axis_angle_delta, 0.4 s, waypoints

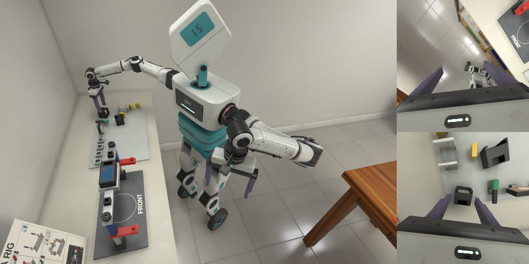R 350 -711 89, 0 0 -100, 69 72 0, 76. L 316 416 348, 0 0 -100, 48 -88 0, 128. Base. Camera 694 643 989, -52 -53 -67, -74 67 4

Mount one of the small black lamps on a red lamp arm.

right position: 0.0 0.1 -3.9; rotation: 0.07 -0.41 -0.91 0.2
left position: 0.0 0.0 0.0
base: 0.0 0.0 0.0
